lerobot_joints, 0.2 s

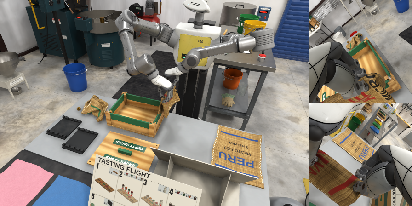R joints 111 48 -124 84 -9 44 97, 643 -49 263, 0 2 -100, -1 100 2, 0, tips 17 42 134, 25 58 136, 5 57 137, -11 51 131. L joints 108 48 -95 122 105 -30 0, 511 -57 263, 0 -2 -100, -2 100 -2, 3, tips 16 -36 135, 26 -55 136, 6 -57 137, -12 -53 132. Torso joints 715. Base. Camera 1535 186 918, -76 -25 -60, -33 94 2
{"right_j1.pos": 110.8, "right_j2.pos": 48.4, "right_j3.pos": -124.3, "right_j4.pos": 83.9, "right_j5.pos": -8.7, "right_j6.pos": 43.7, "right_j7.pos": 96.7, "right_grip.pos": 0, "right_thumb_x.pos": 17.1, "right_thumb_y.pos": 42.1, "right_thumb_z.pos": 134.3, "right_index_x.pos": 25.4, "right_index_y.pos": 58.4, "right_index_z.pos": 136.0, "right_middle_x.pos": 5.2, "right_middle_y.pos": 56.6, "right_middle_z.pos": 137.3, "right_ring_x.pos": -11.5, "right_ring_y.pos": 51.4, "right_ring_z.pos": 131.1, "left_j1.pos": 108.0, "left_j2.pos": 48.4, "left_j3.pos": -95.1, "left_j4.pos": 121.6, "left_j5.pos": 105.3, "left_j6.pos": -30.5, "left_j7.pos": 0.2, "left_grip.pos": 3, "left_thumb_x.pos": 16.1, "left_thumb_y.pos": -36.2, "left_thumb_z.pos": 134.5, "left_index_x.pos": 25.8, "left_index_y.pos": -54.5, "left_index_z.pos": 135.9, "left_middle_x.pos": 5.6, "left_middle_y.pos": -56.5, "left_middle_z.pos": 137.1, "left_ring_x.pos": -11.5, "left_ring_y.pos": -53.4, "left_ring_z.pos": 132.3, "t1.pos": 715.0, "forward.pos": 0.0, "left.pos": 0.0, "turn_left.pos": 0.0}

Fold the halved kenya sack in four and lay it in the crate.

{"right_j1.pos": 110.9, "right_j2.pos": 48.3, "right_j3.pos": -124.4, "right_j4.pos": 83.8, "right_j5.pos": -8.7, "right_j6.pos": 43.8, "right_j7.pos": 96.7, "right_grip.pos": 0, "right_thumb_x.pos": 24.1, "right_thumb_y.pos": 88.1, "right_thumb_z.pos": 106.4, "right_index_x.pos": 19.4, "right_index_y.pos": 30.8, "right_index_z.pos": 121.7, "right_middle_x.pos": 5.4, "right_middle_y.pos": 37.7, "right_middle_z.pos": 127.0, "right_ring_x.pos": -11.5, "right_ring_y.pos": 51.4, "right_ring_z.pos": 131.1, "left_j1.pos": 108.1, "left_j2.pos": 48.4, "left_j3.pos": -95.1, "left_j4.pos": 121.6, "left_j5.pos": 105.3, "left_j6.pos": -30.5, "left_j7.pos": 0.2, "left_grip.pos": 0, "left_thumb_x.pos": 23.1, "left_thumb_y.pos": -85.0, "left_thumb_z.pos": 107.3, "left_index_x.pos": 16.8, "left_index_y.pos": -25.6, "left_index_z.pos": 119.9, "left_middle_x.pos": 5.0, "left_middle_y.pos": -38.6, "left_middle_z.pos": 126.7, "left_ring_x.pos": -11.4, "left_ring_y.pos": -51.4, "left_ring_z.pos": 131.4, "t1.pos": 715.0, "forward.pos": 0.0, "left.pos": 0.1, "turn_left.pos": 0.0}
